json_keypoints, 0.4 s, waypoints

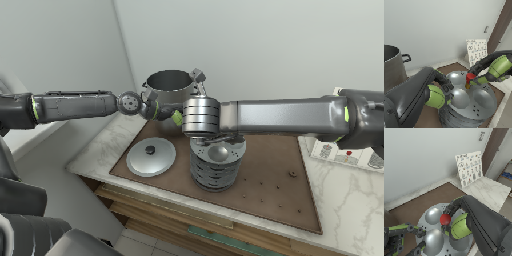R 457 99 1100, 40 34 -85, 61 -79 -3, 23, tips 14 28 124, 24 67 126, 7 66 125, -10 41 57, -22 41 52. L 462 178 1068, -6 -72 -69, -97 21 -13, 8, tips 15 -36 124, 24 -59 126, 7 -60 125, -10 -40 66, -22 -39 59. Base. Camera 99 37 1440, 67 29 -68, 40 -92 0
{"right": {"points": [408.9, 57.8, 1201.8, 443.5, 115.9, 1100.3, 470.1, 81.6, 1099.0], "thumb": [13.6, 28.1, 123.8], "index": [24.2, 66.8, 125.6], "middle": [6.5, 66.3, 125.1], "ring": [-9.9, 41.1, 56.9], "little": [-21.6, 40.8, 51.9]}, "left": {"points": [470.1, 264.5, 1151.3, 448.6, 180.9, 1066.7, 476.1, 175.0, 1070.3], "thumb": [14.6, -35.6, 124.0], "index": [24.0, -58.5, 125.6], "middle": [6.6, -59.5, 125.4], "ring": [-9.7, -40.3, 65.8], "little": [-21.6, -39.4, 59.3]}, "base": [0.0, 0.0, 0.000]}

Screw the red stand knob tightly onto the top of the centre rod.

{"right": {"points": [408.9, 56.6, 1202.8, 447.6, 109.3, 1101.0, 466.3, 84.9, 1100.1], "thumb": [14.1, 30.5, 123.3], "index": [23.8, 66.3, 125.1], "middle": [6.5, 65.4, 124.7], "ring": [-10.5, 41.5, 56.5], "little": [-21.2, 40.7, 52.0]}, "left": {"points": [469.5, 264.1, 1148.2, 447.7, 180.8, 1063.4, 474.5, 175.0, 1066.7], "thumb": [14.6, -35.4, 124.0], "index": [23.2, -58.5, 124.9], "middle": [5.6, -57.6, 125.5], "ring": [-9.8, -40.5, 66.2], "little": [-21.2, -39.5, 59.7]}, "base": [0.0, -0.1, 0.000]}
